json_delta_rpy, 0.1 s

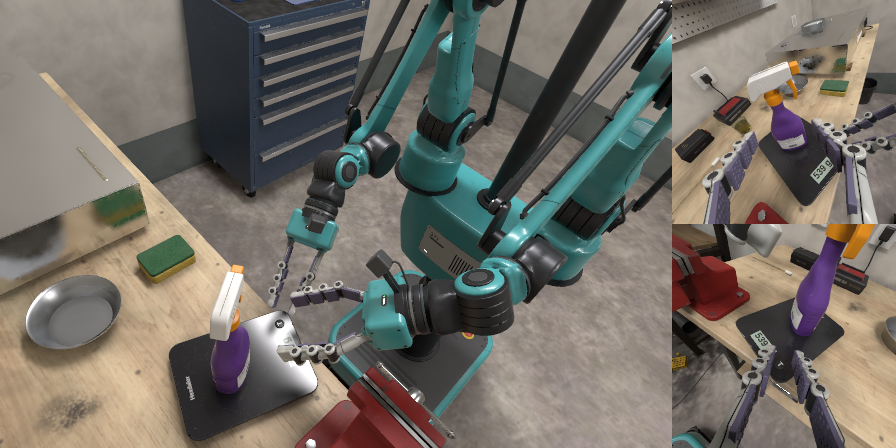R 597 -96 75, 72 33 -62, 42 -91 0, 27. L 662 -5 189, 58 -67 -47, -79 -61 -10, 80. Camera 888 198 726, -55 -41 -72, -70 70 14

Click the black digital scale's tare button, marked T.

{"right": {"position": {"x": 2.0, "y": 0.9, "z": -6.6}, "rotation": {"roll": 0.0, "pitch": 0.0, "yaw": 0.2}, "grip": 0.00}}
